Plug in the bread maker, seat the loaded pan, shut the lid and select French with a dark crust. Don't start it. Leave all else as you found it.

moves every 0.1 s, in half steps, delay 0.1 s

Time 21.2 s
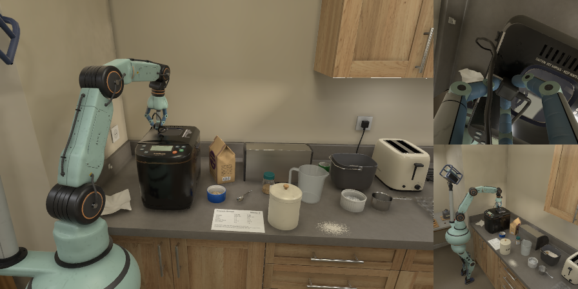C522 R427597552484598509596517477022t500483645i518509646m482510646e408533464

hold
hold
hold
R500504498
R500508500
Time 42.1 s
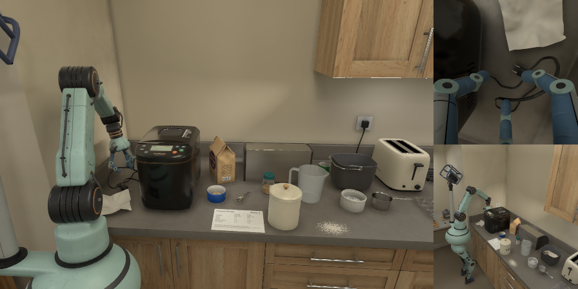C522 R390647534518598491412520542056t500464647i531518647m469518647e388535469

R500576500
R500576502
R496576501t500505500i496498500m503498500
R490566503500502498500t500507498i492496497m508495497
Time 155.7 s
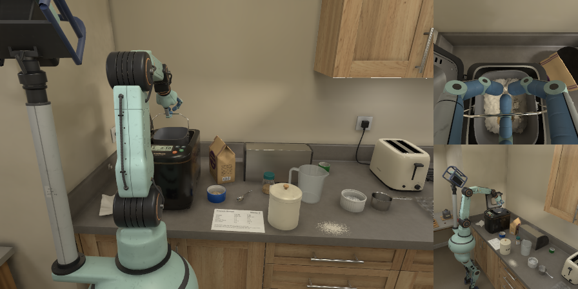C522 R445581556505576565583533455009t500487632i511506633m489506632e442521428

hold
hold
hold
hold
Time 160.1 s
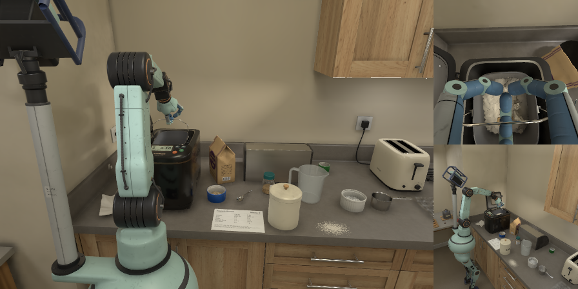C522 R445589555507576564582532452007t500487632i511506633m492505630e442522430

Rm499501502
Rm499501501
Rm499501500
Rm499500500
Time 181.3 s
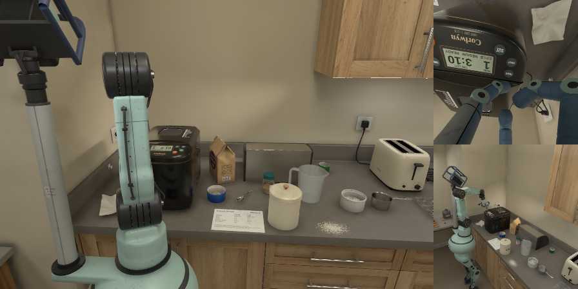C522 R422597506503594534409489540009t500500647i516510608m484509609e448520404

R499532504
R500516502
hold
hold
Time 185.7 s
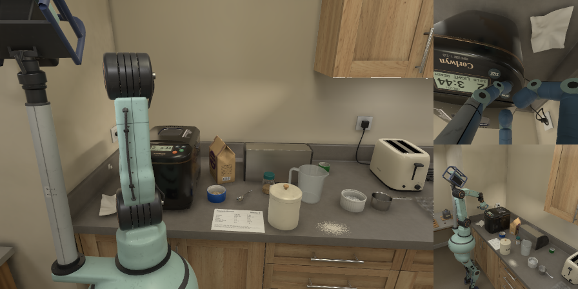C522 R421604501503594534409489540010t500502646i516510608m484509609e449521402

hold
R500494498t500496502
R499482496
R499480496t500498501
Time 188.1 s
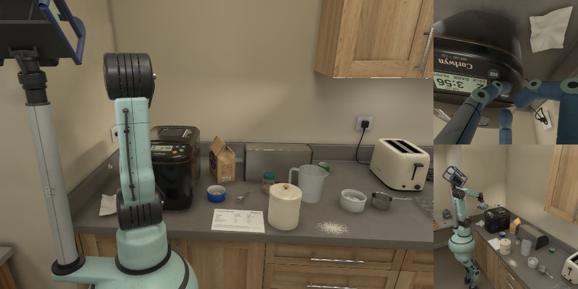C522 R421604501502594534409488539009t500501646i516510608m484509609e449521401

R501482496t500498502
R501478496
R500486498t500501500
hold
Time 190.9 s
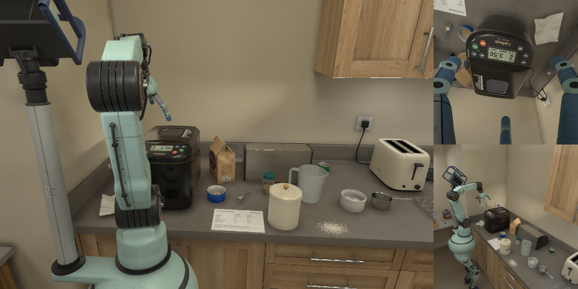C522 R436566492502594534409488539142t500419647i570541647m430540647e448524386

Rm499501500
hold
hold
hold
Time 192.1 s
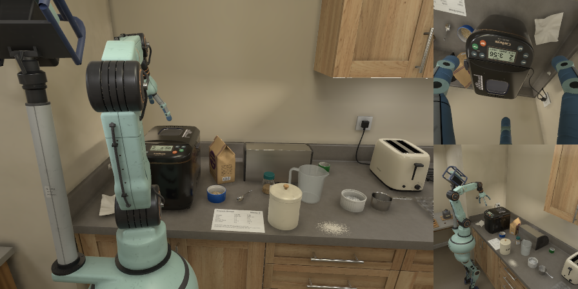C522 R436566492502594534409488539142t500418646i570541647m429541647e448524386

done
